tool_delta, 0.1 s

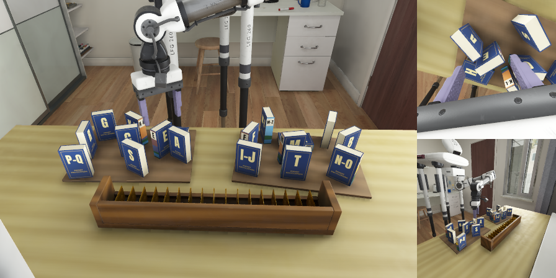R -126 378 625, 0 100 0, -87 0 -49, 76. Base. Camera 1259, -1 59 81, 100 2 0

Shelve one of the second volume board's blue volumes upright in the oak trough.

R486502502500500465500 B500500500
